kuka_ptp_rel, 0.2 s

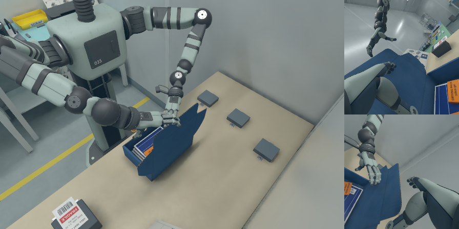R joints 139 28 28 94 -7 -30 -64, 557 -90 1126, 10 18 -98, 40 89 21, 81, tips 13 -31 89, 18 110 89, 3 111 91, -11 111 88. L joints 100 46 46 121 -21 19 -97, 486 32 985, 36 -45 -82, -51 64 -57, 81, tips 13 31 89, 18 -110 90, 3 -110 91, -11 -110 88. Torso joints 775. Base. Camera 890 -357 1710, -46 46 -76, 69 72 2

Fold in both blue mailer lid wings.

R: PTP_REL {A1 -5.12, A2 -4.56, A3 1.37, A4 -3.34, A5 -0.76, A6 0.66, A7 0.18}
L: PTP_REL {A1 0.09, A2 0.17, A3 -0.06, A4 0.27, A5 -0.04, A6 0.08, A7 -0.15}
